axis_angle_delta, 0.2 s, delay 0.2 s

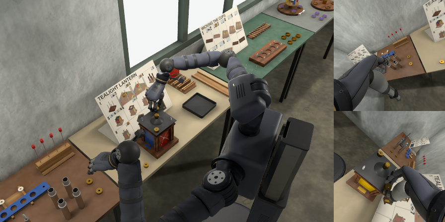R 527 -170 189, 0 0 -100, 17 98 0, 16, tips 16 30 125, 24 61 126, 6 63 125, -10 43 56, -22 42 51. L 442 343 348, 0 0 -100, -100 0 0, 96, tips 15 12 123, 21 -106 124, 4 -106 125, -13 -107 122, -28 -104 102. Base. Camera -26 826 1287, 32 -64 -70, -90 -45 0

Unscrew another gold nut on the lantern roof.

right position: 0.2 -0.1 0.1; rotation: 0.03 0.03 1.00 21.1; gripper: 0.1; thumb: 0.0 1.4 -0.4; index: -0.2 -0.8 -0.3; middle: 0.0 -0.6 -0.2; ring: 0.0 0.0 0.0; little: 0.1 -0.1 0.0
left position: 0.1 0.0 0.0
base: 0.0 0.0 0.0
